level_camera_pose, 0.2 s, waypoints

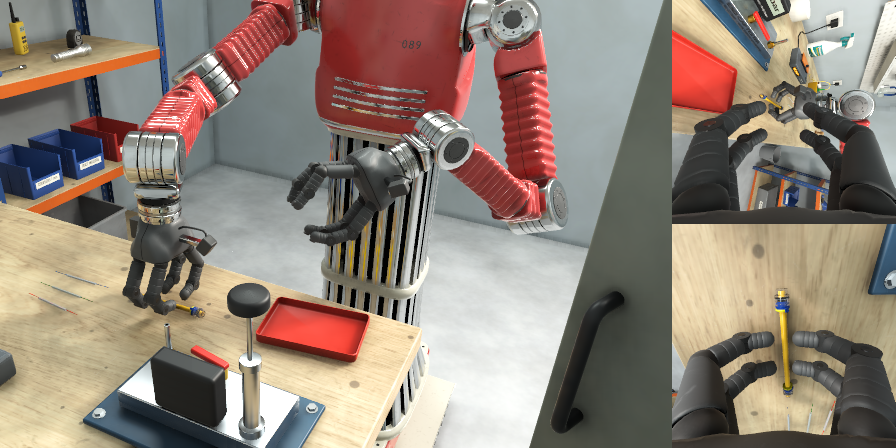R -232 528 721, -1 100 -2, -39 -2 -92, 17, tips 18 -17 131, 18 16 130, -18 16 130, -18 -16 130. L -23 377 740, -84 42 -33, -46 -88 5, 40, tips 18 28 146, 18 -28 146, -18 -28 146, -18 28 146. Camera 537, 2 46 89, 100 -5 0
R442632430499600498461498408017t500500500i500500500m500500500r500500500 L494594435416542467454412505040t500500500i500500500m500500500r500500500

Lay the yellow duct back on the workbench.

R443619433497599487461487409017t500500499r500499500 L494594435416542466454412505040i500501500
